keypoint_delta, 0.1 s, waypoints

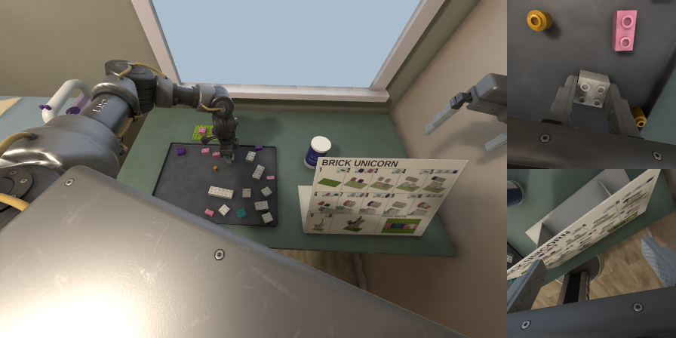R 456 307 274, 0 100 0, 92 0 -39, 110. L -104 673 476, -1 100 0, 6 0 100, 33. Head 23 58. Camera 694, 0 85 52, 100 0 0

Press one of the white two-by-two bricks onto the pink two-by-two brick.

R499500501 L500499500501500492501500507 E496500
